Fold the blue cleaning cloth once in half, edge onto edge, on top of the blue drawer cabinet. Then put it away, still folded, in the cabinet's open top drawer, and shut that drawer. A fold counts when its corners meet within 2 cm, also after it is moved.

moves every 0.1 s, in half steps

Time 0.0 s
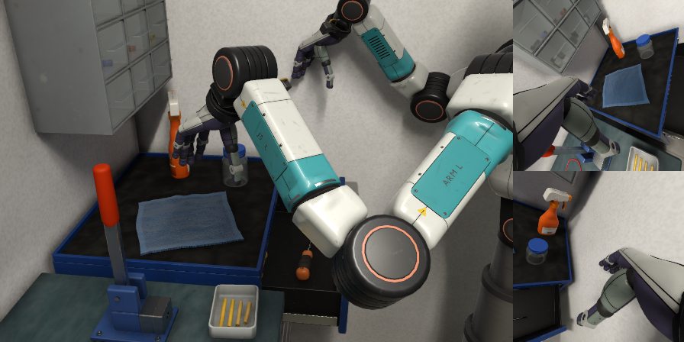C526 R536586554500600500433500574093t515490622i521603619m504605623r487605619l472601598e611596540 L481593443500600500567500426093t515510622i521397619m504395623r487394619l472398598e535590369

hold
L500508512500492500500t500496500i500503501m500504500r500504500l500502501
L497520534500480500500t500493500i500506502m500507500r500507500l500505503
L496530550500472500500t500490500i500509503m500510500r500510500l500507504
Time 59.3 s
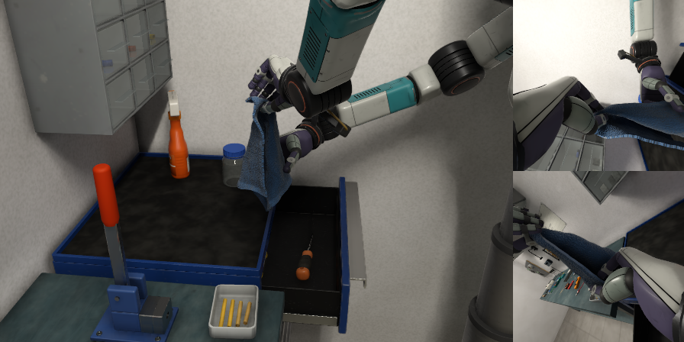C526 R512606467499512401401514503000t514540623i520553621m504551625r488548619l472550606e614573521 L504571464443564551471543414000t516461622i519446621m505449624r487452619l472450606e532491364

hold
hold
hold
hold
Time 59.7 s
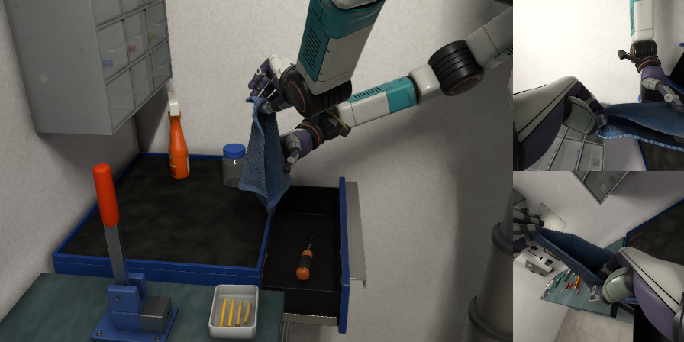C526 R512606467499512401401514503000t514540623i520553621m504551625r488548619l472550606e614573521 L504571464443564551471543414000t516461622i519446621m505449624r487452619l472450606e532491364

R498492508509500496500 L496500501497488495500
R494486517518498491500 L489502504494476491500
R493484525522498490500 L489504506492472488500
R493486525524500491500 L487508505493472486500
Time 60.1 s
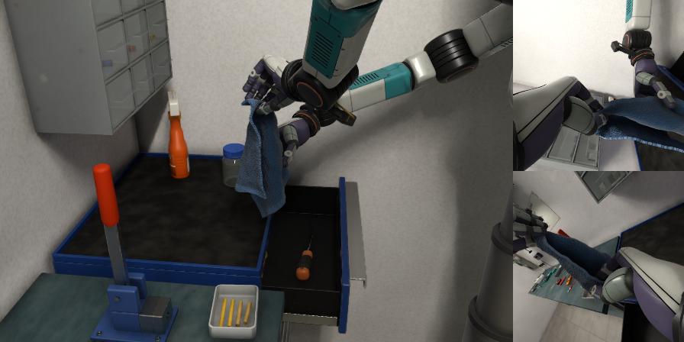C526 R511604471501525403402519504000t514540623i520553620m504551625r488548619l472550606e612568527 L502573465440570538489540409000t516461622i519446621m505449624r487452619l472450606e531491365

R492484521524500491500e483444545 L487508505493472486500
R492484521524500491500e478438538 L487506504492470488500
R492484521522500490500e478440530 L487506504492470488500
R494484521522498490500 L487508504495472487500
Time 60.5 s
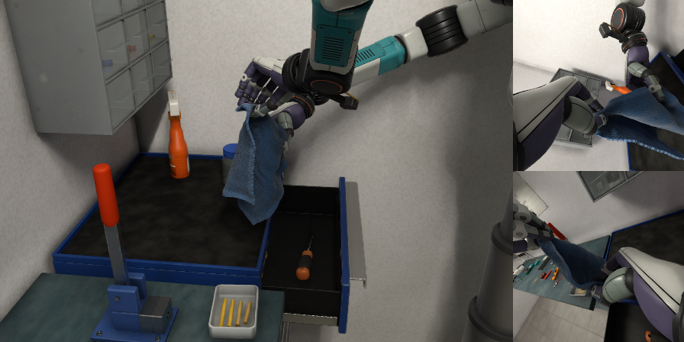C526 R509602476503542409403525508000t514540623i520553620m504551625r488548619l472550606e608555536 L498575465441578521513535407000t516461622i519446621m505449624r487452619l472450606e528494367

R494486519524498493500 L489510502496472487500
R492484519524498493500 L489510502496470487500
R494486519524498493500e482458507 L491510502498470487500
R494486519524498495500e485470503 L494510501500472488500
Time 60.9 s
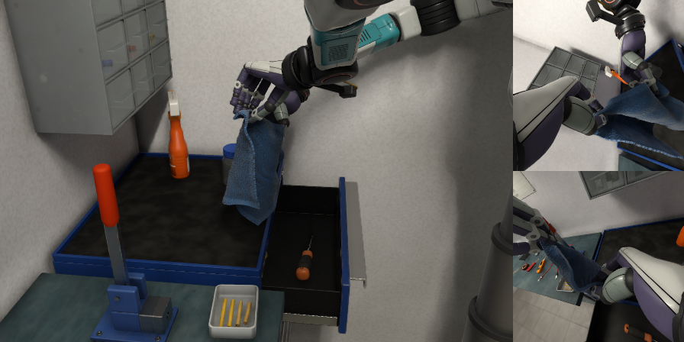C526 R508600481507557418405528512000t514540623i520553620m504551625r488548619l472550606e604544539 L496577465446584508536532412000t516461622i519446621m505449623r487452619l472450606e525501368

R494486517524496495500e487472502 L496512501502472488500
R495488515524496495500e486472499 L496514501504472489500
R494488517523496496500e488474498 L496516499504472489500
R496488518523496496500e490476498 L498516498506472489500
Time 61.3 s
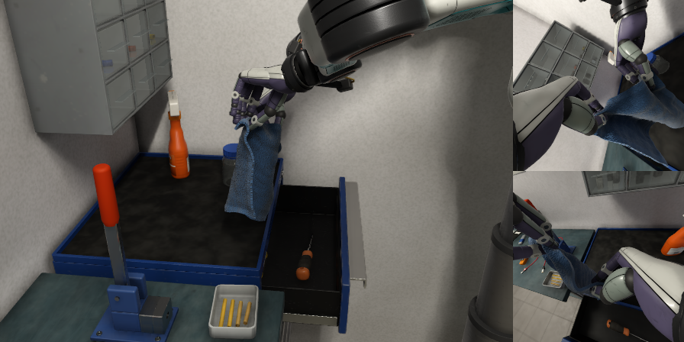C526 R506597485511570430405529514000t514540623i520553620m504551625r488548619l472550606e601538539 L495581465453588499557530423000t516461622i519446621m505449623r487452619l472450606e524514368

R497488516521494496500e491486494 L502516498508472489500
R497488514521494498500e491488494 L502518498510472490500
R497488514523494498500e491488494 L503518496512472492500
R497490514523494498500e491490494 L503520495514472493500
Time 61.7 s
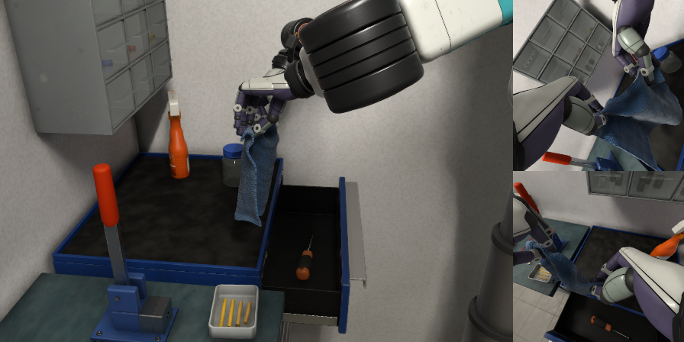C526 R506596489515581443405528515000t514540623i520553620m504551625r488548619l472550606e599535538 L496585464460592498574531440000t515461622i519447621m505449623r487452619l472450606e525527370

R497490514523494498500e491494492 L505522495514472491500
R497488514523494498500e491494492 L505520497514472491500e513556507
R498490512523492498500e491494492 L505520497514472493500e513554507
R500490512522492500500e491488492 L505522495512472492500e509548508
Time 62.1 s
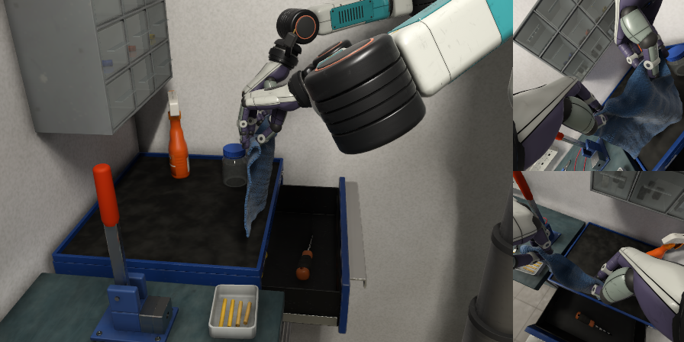C526 R505594492518589458405526515000t514540623i520553621m504551625r488548619l472550606e598534536 L497590463466594500586531460000t515461622i519447621m505449624r487452619l472450606e527538371

R499490514522494500500e491488492 L505520495512472490500e510546510
R497490514523494498500e494492491 L505520497514472491500
R498492512521494498500 L505520495514474491500
R498492510518494500500 L505518495512476492500
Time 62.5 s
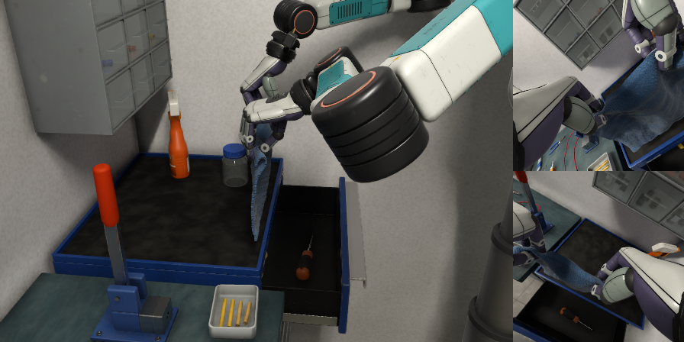C526 R504592496520594474404524514000t514540623i520553621m504551625r488548619l472550606e596531534 L498595462473596504595527482000t515461622i519447620m505449624r487452619l472450606e529547373

R500496508512496500500
L502502500
L500498500500498500500
hold
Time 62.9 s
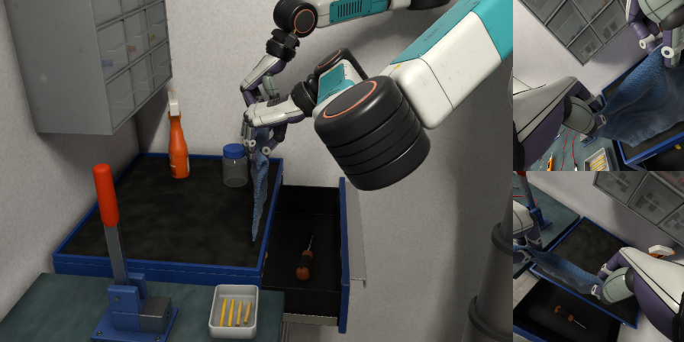C526 R504592497520595478404524514000t514540623i520553621m504551625r488548619l472550606e595530534 L499596462474597504596526487000t515461622i519447620m505449624r487452619l472450606e530550374

hold
R500498500
hold
hold
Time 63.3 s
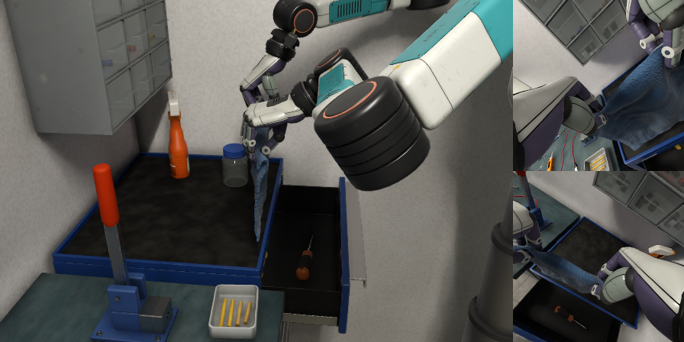C526 R504592497520595477404524514000t514540623i520553621m504551625r488548619l472550606e595530534 L499596462474597504596526487000t515461622i519447620m505449624r487452619l472450606e530550374

hold
hold
hold
hold
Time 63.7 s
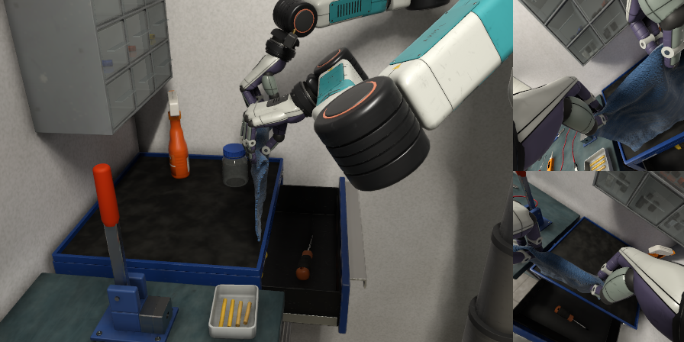C526 R504592497520595477404524514000t514540623i520553621m504551625r488548619l472550606e595530534 L499596462474597504596526487000t515461622i519447620m505449624r487452619l472450606e530550374

hold
hold
hold
hold
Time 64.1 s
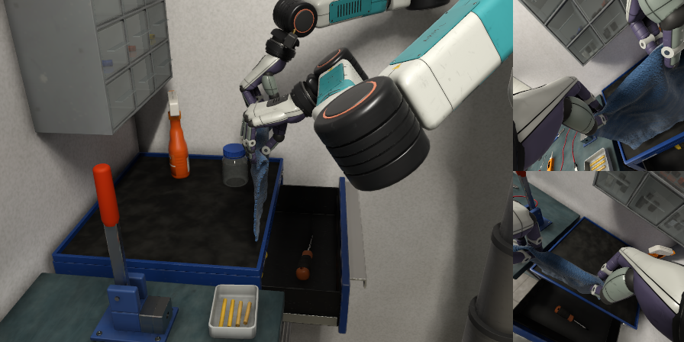C526 R504592497520595477404524514000t514540623i520553621m504551625r488548619l472550606e595530534 L499596462474597504596526487000t515461622i519447620m505449624r487452619l472450606e530550374

hold
hold
hold
R515500497501500496500 L513500498500500498500
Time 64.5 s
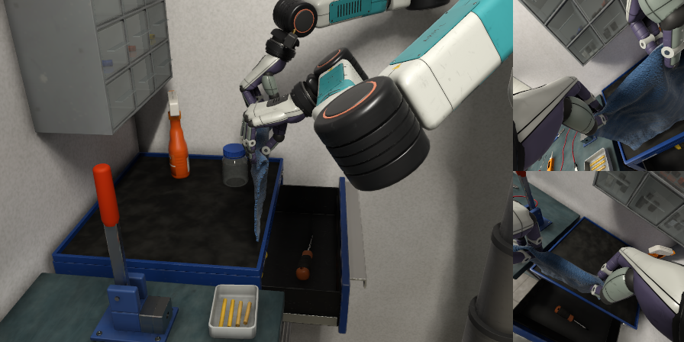C526 R505592497521595478404524514000t514540623i520553621m504551625r488548619l472550606e595530534 L499596462474597504596526487000t515461622i519447620m505449624r487452619l472450606e530550374

R528502493500500492500 L524500495
R536502495498500491500 L530500494499500496500
R538504493498500489500 L532500494
R538504493498500489500e515510515 L532502494499500496500
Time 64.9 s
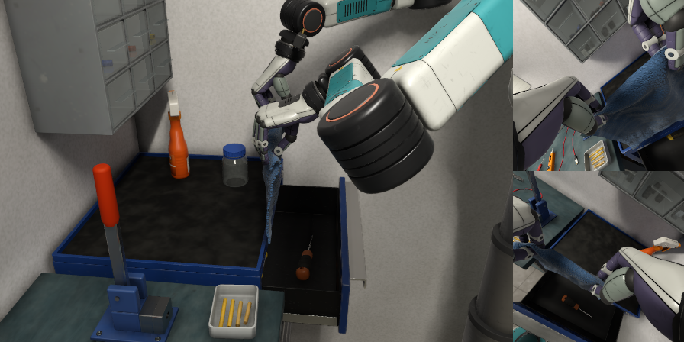C526 R513593495527593477406531514000t514540623i520553621m504551625r488548619l472550606e597530537 L505596461477597504596524486000t515461622i519447620m505449624r487452619l472450606e531551373

R536506493498500491500e516522513 L528504493499500496500
R527512495500500492500e513522507 L524510495499500496500
R519518498 L517516497
R509526498 L506524499
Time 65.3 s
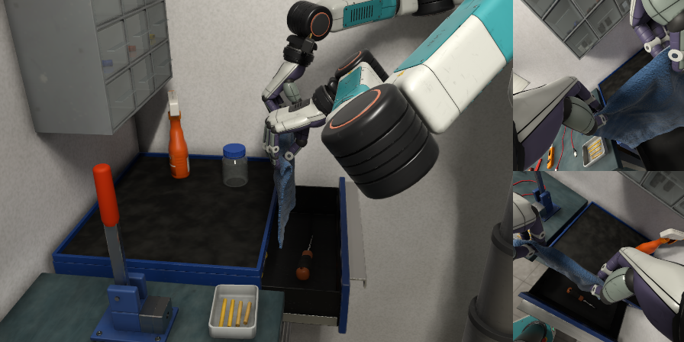C526 R518596495531592476407535514000t514540623i520553621m504551625r488548619l472550606e600534539 L510599460479598503597521486000t515461622i519447620m505449624r487452619l472450606e532552373

R500532500 L502530498
R498534500 L500532500
R494530501500500502500 L496528499502500502500
R483522503501500506500 L487520502503500507500
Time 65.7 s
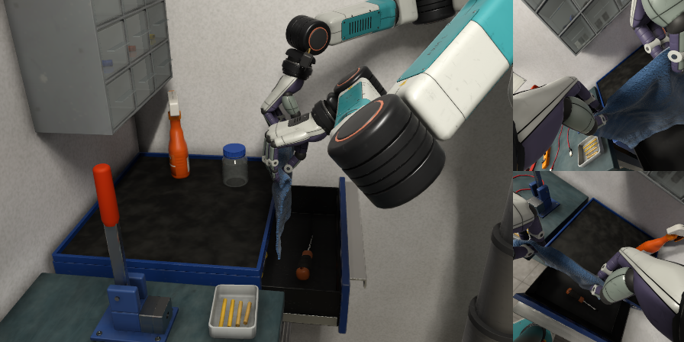C526 R517603495531592476407534514000t514540623i520553621m504551625r488548619l472550606e600538537 L509605460478597504596523486000t515461622i519447620m505449624r487452619l472450606e534555373

R473514505502500513500 L477514504502500511500
R462506505502500519500 L468508506502500513500
R458502506504500521500 L464504505503500515500
R456502507504500521500 L462504505503500517500
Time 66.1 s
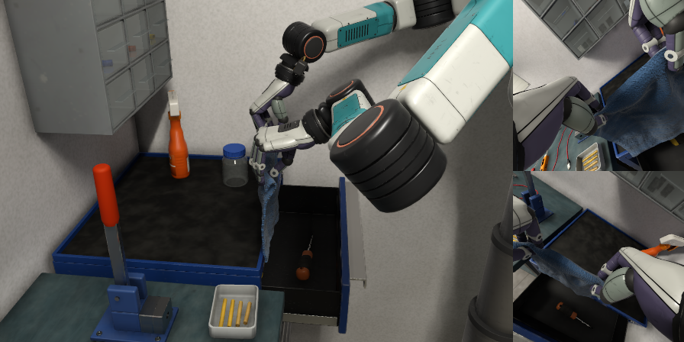C526 R508605496518596478403521514000t514540623i520553621m504551625r488548619l472550606e599540535 L501607461468595505594532487000t515461622i519447620m505449624r487452619l472450606e535557373

R456504505504500521500 L462506505502500519500
R458506506504500523500 L464508507504500519500
R460510506503500527500 L464512507504500521500e502512509
R462518507504502529500e509536487 L464518505504500523500
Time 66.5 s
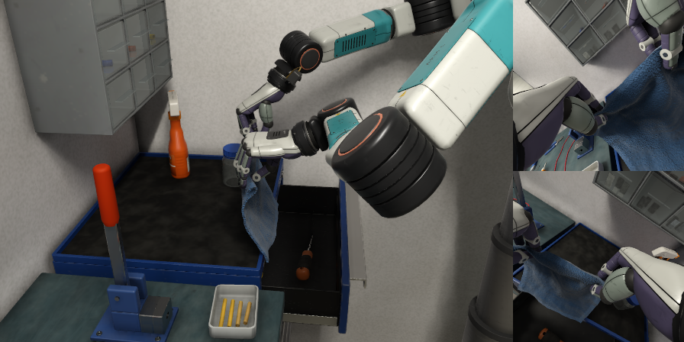C526 R498607498500598480401503514000t514540623i520553621m504551625r488548619l472550606e598543532 L492609463454588507588547488000t515461622i519447620m505449624r487452619l472450606e536559375

R466524505506502530500 L466524505505500525500
R469528504504500529500 L471530504503500525500
R473532505504500529500 L473534503504500523500
R477536504505500527500 L475536503504500521500
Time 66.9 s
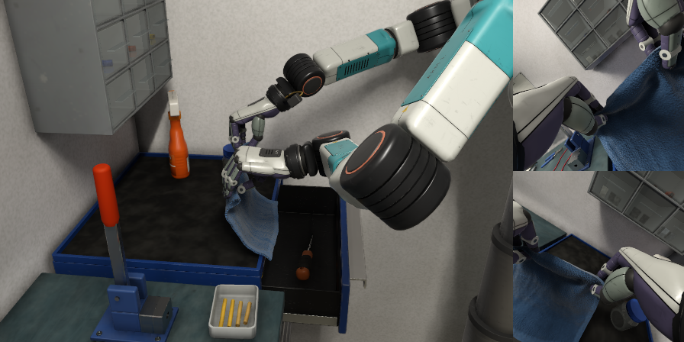C526 R490614499479596484403481514000t514541623i520554621m504551625r488548619l472550606e600551528 L485616464439579509578562489000t515461622i519447621m505449624r487452619l472450606e539566378

R481536502503500525500 L479536504504500519500
R483532503504500523500 L483534503503500517500
R485528503504502519500 L485528501501500515500
R492518500502502513500 L493516503
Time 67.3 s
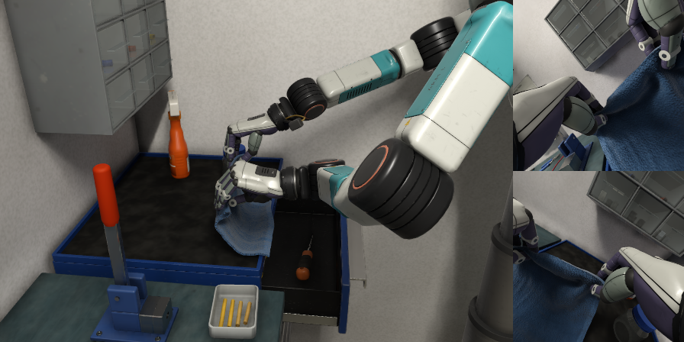C526 R486620499465593486407467514000t514541623i520554621m504551625r488548619l472550606e602560522 L481623465430571511570570490000t515461622i519447621m505449624r487452619l472450606e543572382

R498506500 L498506500502500502500
L500500498
hold
hold
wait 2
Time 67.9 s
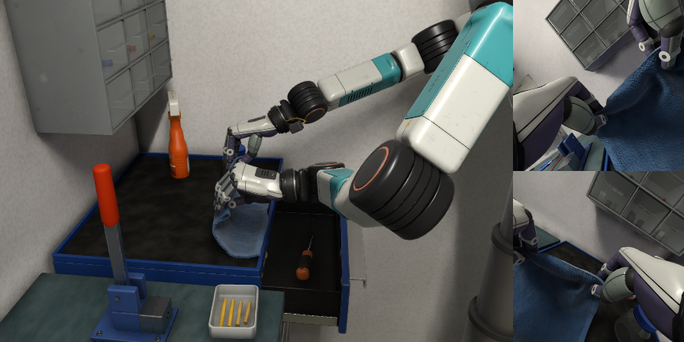C526 R486621499464592486407465514000t514541623i520554621m504551625r488548619l472550606e602561521 L481623465430571511570571490000t515461622i519447621m505449624r487452619l472450606e543573382

R509480498498500487500 L509480498498500491500
R519460498496500477500 L517460497496500481500
R525450497496500471500 L523448496495500473500e472456476
R529450498495500466500e483434535 L525444497496500471500e470452478
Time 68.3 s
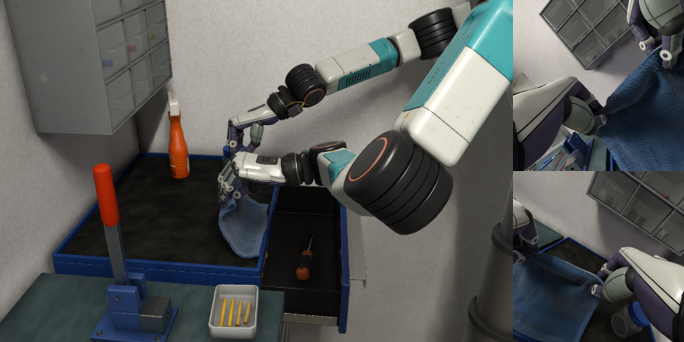C526 R490614499477596484403479515000t514541623i520554621m504551625r488548619l472550606e601554527 L484616464440579509578561489000t515461622i519447621m505449624r487452619l472450606e540567378

R527444495495498464500 L525444497496500471500e471452482
R528446493495498464500 L525446495496500471500
R532452492494500468500 L527450495496500471500
R534456493496500471500 L531456496495500475500
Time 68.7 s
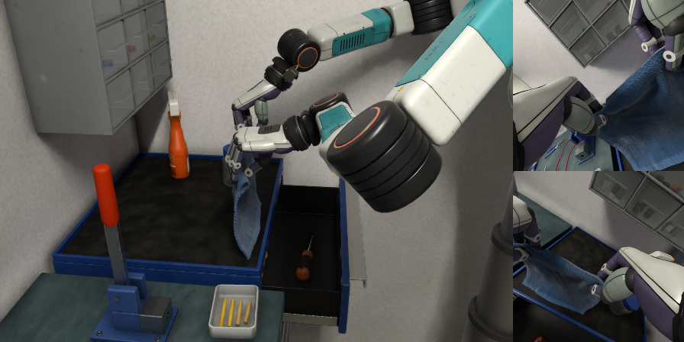C526 R497603498502598480401505515000t514541623i520553621m504551625r488548619l472550606e597542531 L491605463459591507590542487000t515461622i519447620m505449624r487452619l472450606e534557375

R536464495497498475500 L534466495496500479500
R538472493496498479500 L536474495497500483500
R542482494496500481500 L536480493497500485500
R544484495497500483500 L538484493498500487500
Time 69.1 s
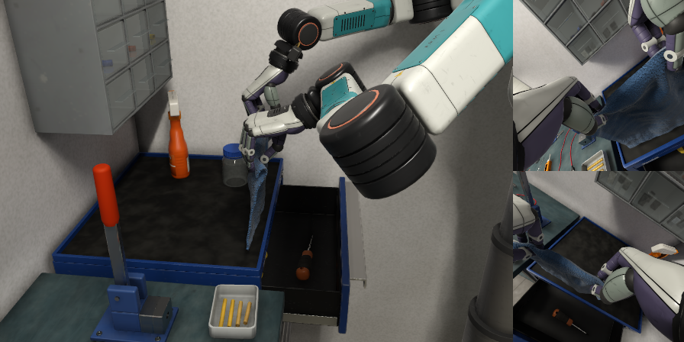C526 R506597496518596478403521514000t514541623i520553621m504551625r488548619l472550606e597537534 L499599462472596505595529486000t515461622i519447620m505449624r487452619l472450606e532552373

R544486493497500483500 L540486494498500487500
R542488492497500485500 L540488494498500487500
R538492493499500485500 L536492495498500489500
R533496496498500487500 L529498496498500491500
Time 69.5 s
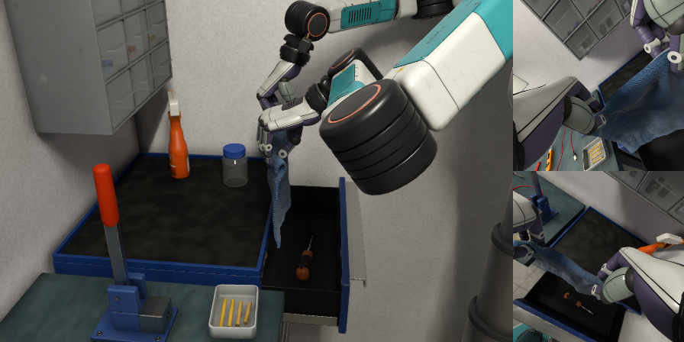C526 R515595495529593477406532514000t514541623i520553621m504551625r488548619l472550606e600536538 L507597461480598504597520486000t515461622i519447620m505449624r487452619l472450606e532551373

R521510498 L519510498
R506524499 L509522498
R500530498500500498500 L502528498e504508501
R498530498e497508493 L498530500e504508503
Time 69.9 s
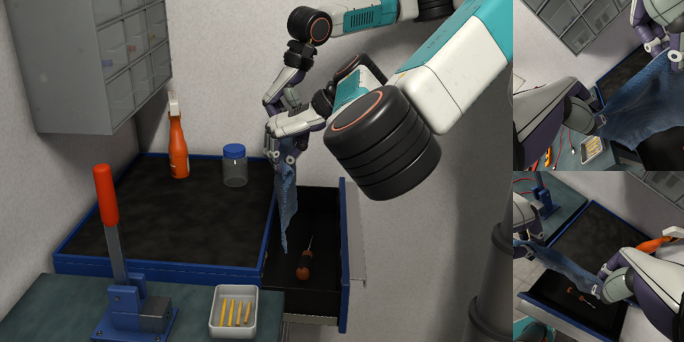C526 R518599495532592476408536514000t514541623i520553621m504551625r488548619l472550606e600538538 L510601460482598503597518486000t515461622i519447620m505449624r487452619l472450606e533553373

R500530500 L498528500e506510501
R500528502 L502528500500500498500e508512502
R500530500 L502528500e508510502
R498526500 L500526500
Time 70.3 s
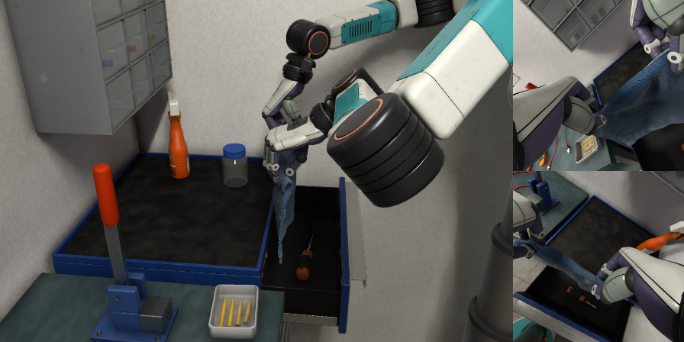C526 R518605495532592476408536514000t514541623i520553621m504551625r488548619l472550606e600540536 L510608460483598503597518486000t515461622i519447620m505449624r487452619l472450606e534555373

R500516500 L500514498
L502504498
hold
hold
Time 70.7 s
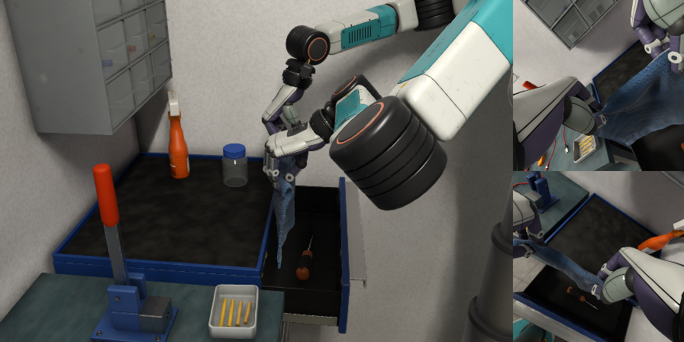C526 R518608495532592476408536514000t514541623i520553621m504551625r488548619l472550606e600541536 L510610460483598503597518486000t515461622i519447620m505449624r487452619l472450606e535556373

hold
hold
hold
hold
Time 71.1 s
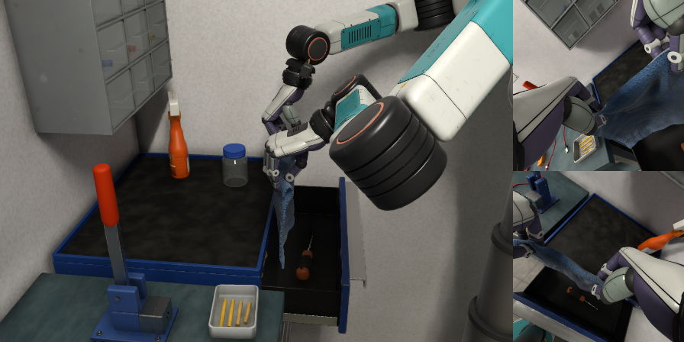C526 R518608495532592476408536514000t514541623i520553621m504551625r488548619l472550606e600541536 L510610460483598503597518486000t515461622i519447620m505449624r487452619l472450606e535556373

hold
hold
hold
hold
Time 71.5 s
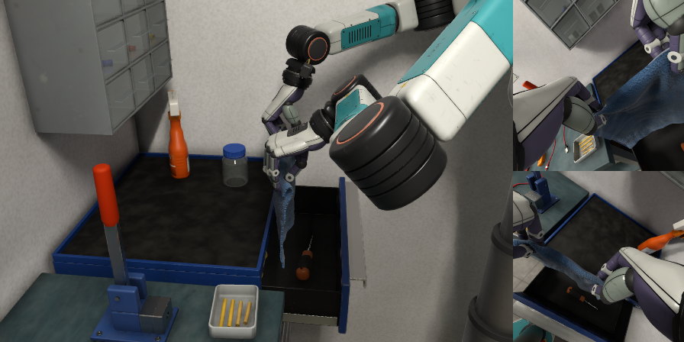C526 R518608495532592476408536514000t514541623i520553621m504551625r488548619l472550606e600541536 L510610460483598503597518486000t515461622i519447620m505449624r487452619l472450606e535556373

hold
hold
hold
R487498502501500504500 L489500502499500504500
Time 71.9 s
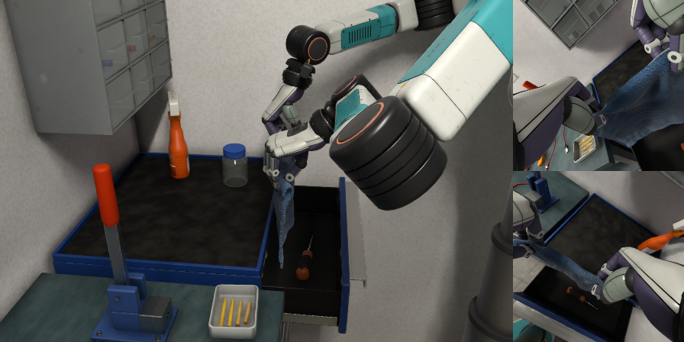C526 R518608495532592476408536514000t514541623i520553621m504551625r488548619l472550606e600541536 L510610460483598503597518486000t515461622i519447620m505449624r487452619l472450606e535556373

R475498503500500508500 L477500504501500506500
R467500504502500511500 L471500504501500506500
R464502505502500513500 L469500504502500509500
R462500505502500513500 L468500506502500511500
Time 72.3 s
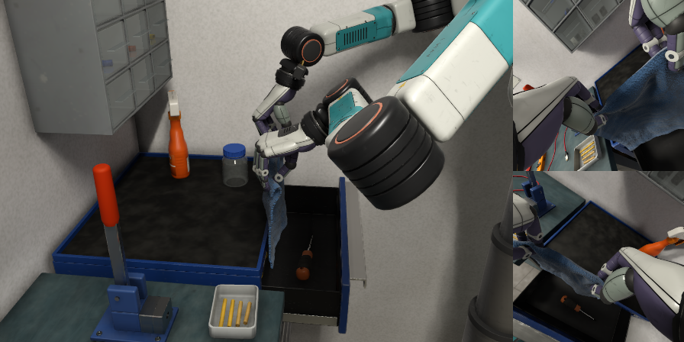C526 R511608496525594477405529514000t514541623i520553621m504551625r488548619l472550606e598542533 L504610461478597504596523486000t515461622i519447620m505449624r487452619l472450606e535556373

R464500507502500513500 L468502506500498508500
R464504507503500515500 L468504506502500509500
R466506505503500515500 L469506504502500511500
R469508504503500515500 L471510502502500511500
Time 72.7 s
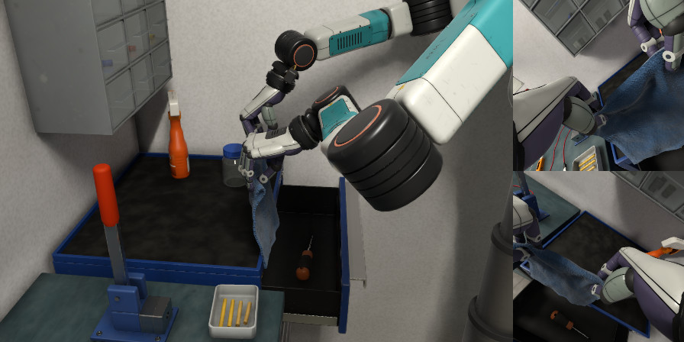C526 R502609497516596478403519514000t514541623i520553621m504551625r488548619l472550606e596543529 L496611462471595505595530486000t515461622i519447620m505449624r487452619l472450606e535557375

R471512504503500515500 L475512503502500511500
R473516505501500515500 L475516505502500511500
R473518505501500515500 L475518505502500511500
R475516503503502515500 L477516504502500511500
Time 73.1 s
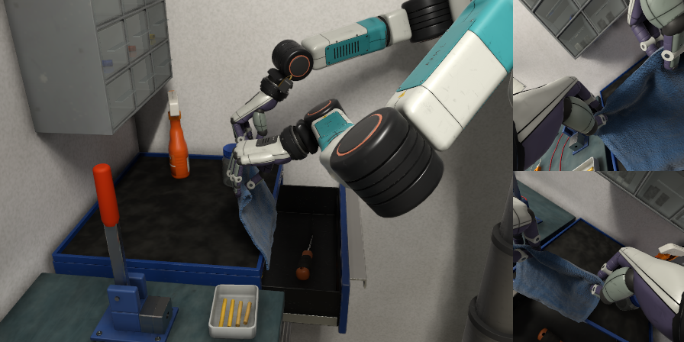C526 R495612498505598480401508514000t514541623i520554621m504551625r488548619l472550606e595546525 L490614463463593506592537487000t515461622i519447620m505449624r487452619l472450606e536560376

R479512502504500513500 L481514502502500509500
R489508502500500508500 L489508502
L496500499500500502500
L500498500
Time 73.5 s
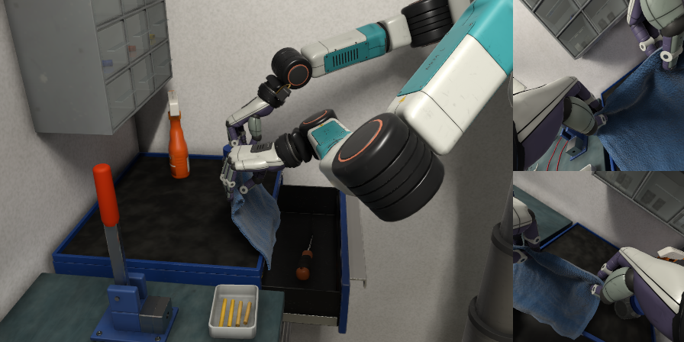C526 R492614498499598481401502515000t514541623i520554621m504551625r488548619l472550606e595547523 L487616464460591506590541487000t515461622i519447620m505449624r487452619l472450606e537562377

hold
hold
hold
hold
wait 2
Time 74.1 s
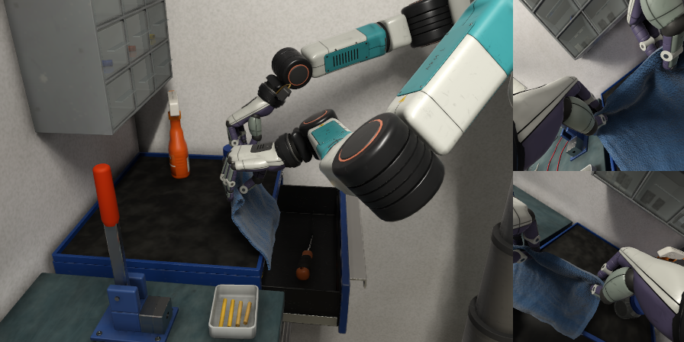C526 R492614498499598481401502515000t514541623i520554621m504551625r488548619l472550606e595547523 L487616464460591506590541487000t515461622i519447620m505449624r487452619l472450606e537562377

R500500500502500502500 L500500500500500502500
R496508501502500511500 L494508501500500508500
R489520502502500519500 L489518502503500515500
R487526502504500523500 L487524502505500517500
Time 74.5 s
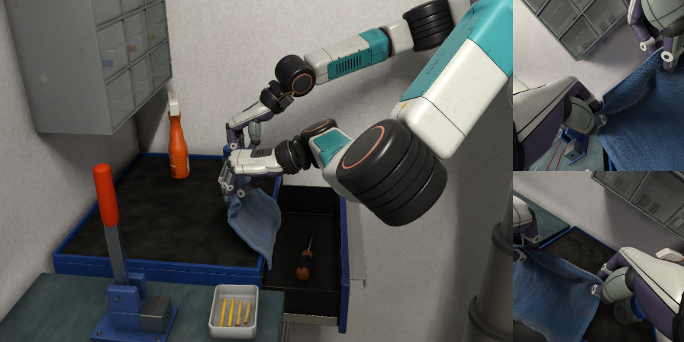C526 R490617499490598482401492515000t514541623i520554621m504551625r488548619l472550606e596550523 L485619464453588507587548487000t515461622i519447621m505449624r487452619l472450606e538564378

R487524502503500525500 L485524501503500517500
R494514499503500517500e508514500 L491516502502500511500
L498504502501500504500
hold
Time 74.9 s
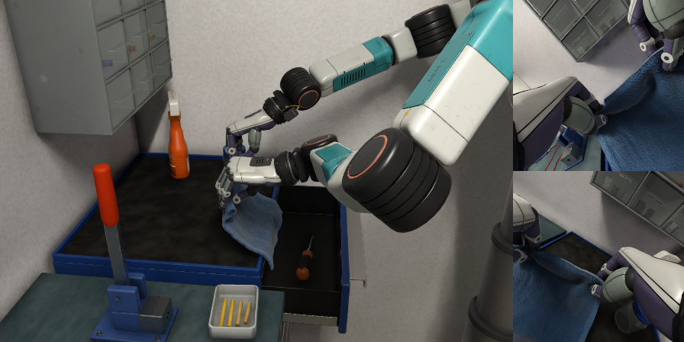C526 R489620499480597484403482514000t514541623i520554621m504551625r488548619l472550606e598553523 L483622464447585508584553488000t515461622i519447621m505449624r487452619l472450606e540568379

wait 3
R500500500 L500500500
R500508500e510536490 L500508500e525532497
R500524498e518576479 L502526500e560578496
R502542500e518592471 L504542499e586606501
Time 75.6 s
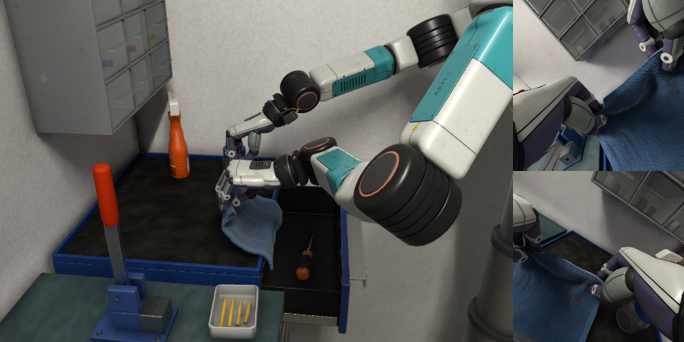C526 R489622499480597484403483515000t514541623i520554621m504551625r488548619l472550606e600561521 L483625464448585508584553488000t515461622i519447621m505449624r487452619l472450606e546575379

R500546500e515588466 L500544500e598612511
R500544500e511580465 L498544498e603610525
R502536502e510572469 L500536498e601602535
R502518500e508550471 L502518500e597580546
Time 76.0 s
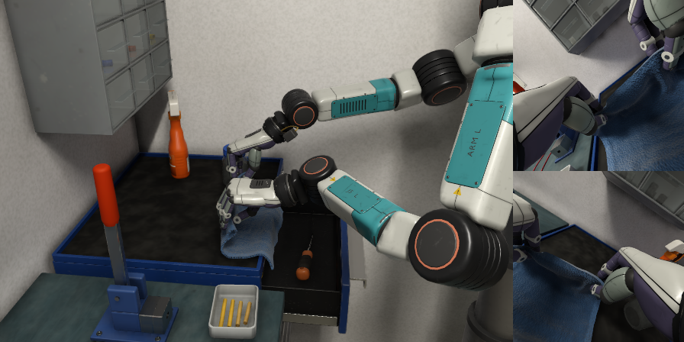C526 R489632499480597484403483514000t514541623i520554621m504551625r488548619l472550606e602578513 L483634464448585508584553488000t515461622i519447621m505449624r487452619l472450606e568599384

Re504522480 L502502500e568544538
hold
hold
hold
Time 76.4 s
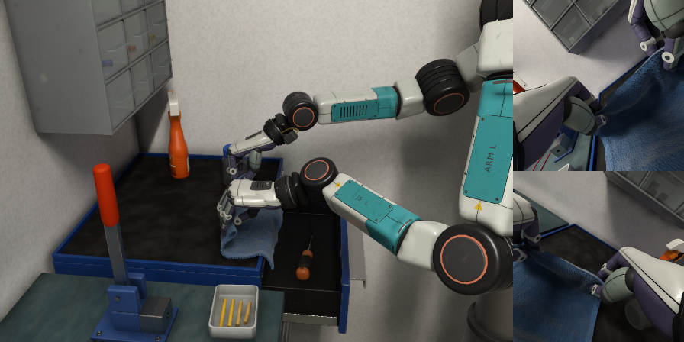C526 R489632499480597484403482514000t514541623i520554621m504551625r488548619l472550606e603581511 L483634464448585508584553488000t515461622i519447621m505449624r487452619l472450606e576604389

R500500500 L500500500
hold
R496500499500500502500 L494504501501500504500
R488500500501500506500 L485510501500500508500
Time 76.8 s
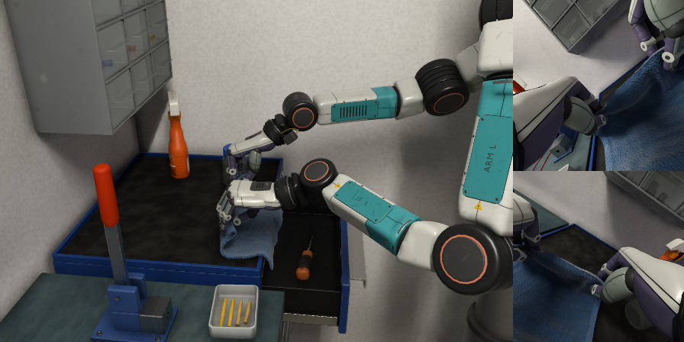C526 R488633499480597484403482515000t514541623i520554621m504551625r488548619l472550606e603581511 L483635464446584509583554488000t515461622i519447621m505449624r487452619l472450606e576605389

R483500503502500509500e492490500 L481512502500500508500
R485500505502500511500e491488504 L479512504502500509500
R485500505502500511500e492490500 L479514502502500511500
R483502503500500510500e490490498 L481514502502500511500
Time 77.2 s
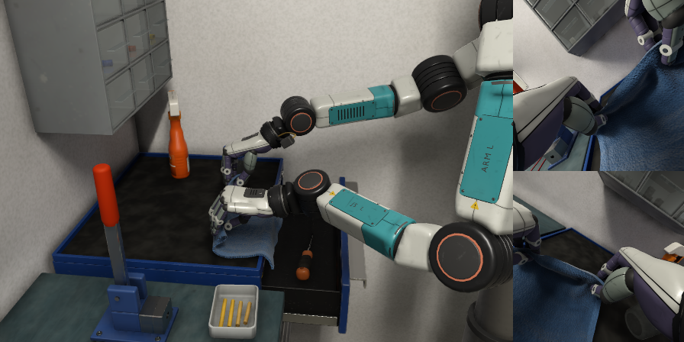C526 R484633500473595485404475514000t514541623i520554621m504551625r488548619l472550606e601579511 L478638465441580509579560488000t515461622i519447621m505449624r487452619l472450606e576606392

R484502501500500508500e489488496 L481512502500500508500
R485500503502500509500e489488496 L481510502500500508500
R489498502 L487508502501500506500
hold
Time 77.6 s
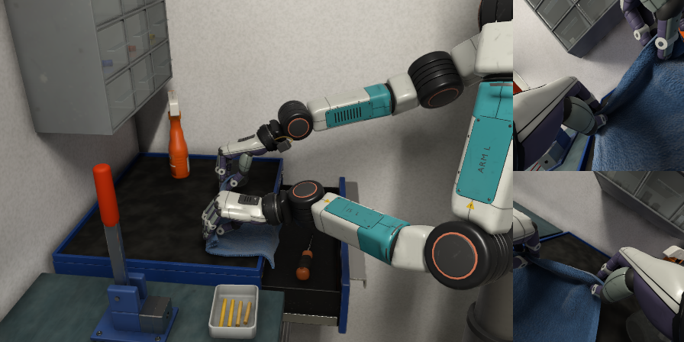C526 R481633500468594486406470514000t515541623i520554621m504551625r488548619l472550606e598576510 L474640465436576510576564489000t515461622i519447621m505449624r487452619l472450606e576607395

hold
hold
hold
R498500500 L500498500
R494500501 L498498500
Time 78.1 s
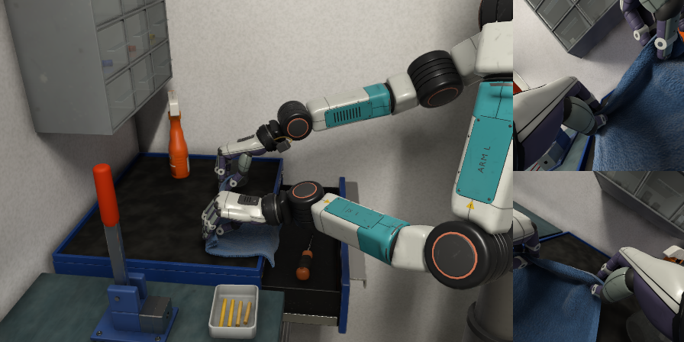C526 R480633500468593486406469514000t515541623i520554621m504551625r488548619l472550606e598576509 L474640465436576510576565489000t515461622i519447621m505449624r487452619l472450606e576607395

R492500500e488482498 L494498501
R494500501e490484500 L494500501
Re494490499
hold
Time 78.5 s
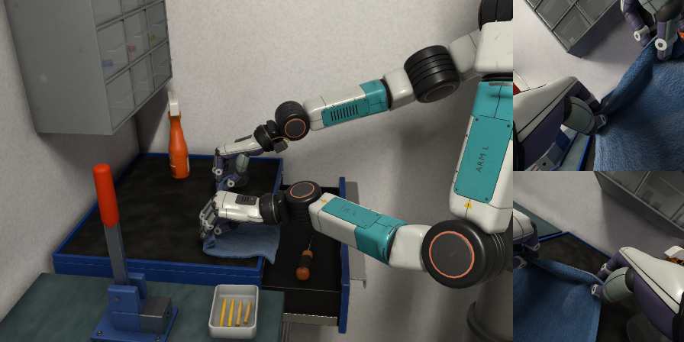C526 R479633501468594486406470514000t514541623i520554621m504551625r488548619l472550606e596573509 L473640466436576510576565489000t515461622i519447621m505449624r487452619l472450606e575607396

hold
hold
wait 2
R515496497 L517490497
R530494494e536526546 L532482494500500502500
